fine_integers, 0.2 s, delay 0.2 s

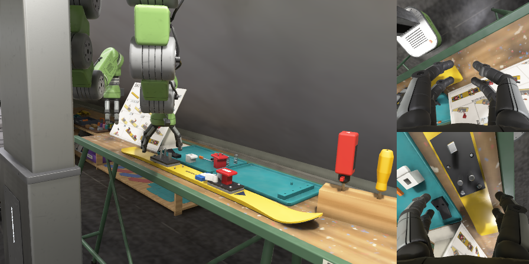R 402 211 916, 6 13 -99, -92 38 0, 123, tips 18 -69 147, 18 70 147, -18 70 147, -18 -70 147. L 327 465 988, 0 0 -100, 49 87 0, 35, tips 18 26 146, 18 -25 146, -18 -26 146, -18 25 146. Base. Camera -359 -856 1249, 65 73 -20, 75 -66 4
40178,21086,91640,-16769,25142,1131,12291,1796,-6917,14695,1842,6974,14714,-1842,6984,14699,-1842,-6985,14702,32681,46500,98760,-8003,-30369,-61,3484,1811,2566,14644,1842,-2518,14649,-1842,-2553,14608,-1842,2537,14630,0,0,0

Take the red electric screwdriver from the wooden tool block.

40777,17231,98510,-15009,26258,945,9461,1799,-5630,14617,1842,5206,14631,-1842,5144,14610,-1842,-5243,14614,32677,46489,98768,-8004,-30368,-73,3522,1812,2585,14613,1842,-2541,14677,-1842,-2564,14603,-1842,2489,14637,-16,-1,1
